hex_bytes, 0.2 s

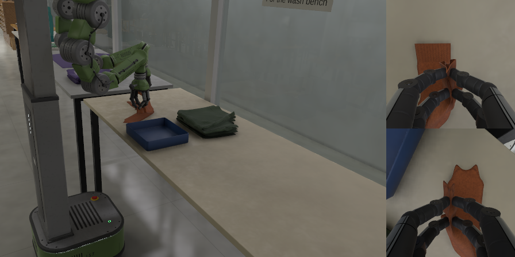R -250 573 1692, 0 100 0, -93 0 37, 0, tips 19 -7 146, 18 9 147, -18 8 147, -18 -8 147. L -278 573 1990, 0 100 0, 83 0 55, 0, tips 18 4 147, 18 -12 147, -18 -7 147, -18 9 147. Base. Camera 1459, 2 38 93, 100 -6 0

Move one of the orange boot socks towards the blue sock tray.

833860889800800800FFF8008008008008008008008008008008008008337AB882800800800FFF800800800800800800800800800800800800800800800
